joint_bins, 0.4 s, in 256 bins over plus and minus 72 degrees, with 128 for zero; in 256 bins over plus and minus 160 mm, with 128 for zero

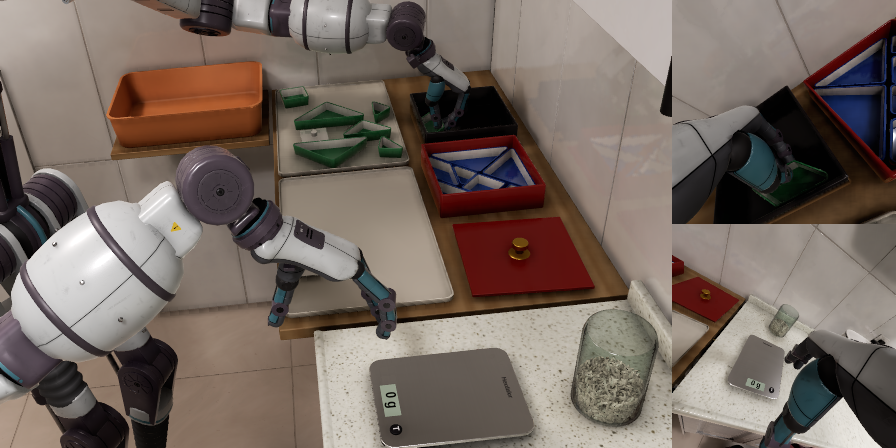R joints 34 35 -35 121 29 -85 31, 597 -121 204, 0 0 -100, 97 26 0, 119, tips 21 -14 152, 30 130 154, 6 130 154. L joints 5 56 4 80 45 -59 20, 535 746 44, -14 -3 -99, -88 -46 14, 0, tips 22 -49 153, 34 -66 154, 9 -67 154. Torso joints 569. Base. Camera 899 -774 864, -32 75 -58, 93 36 -6

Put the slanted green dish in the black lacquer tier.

128 128 128 128 128 128 128 255 128 128 128 128 128 128 128 128 128 128 128 128 127 128 129 128 0 128 128 128 128 128 128 128 128 128 128 128 128 128
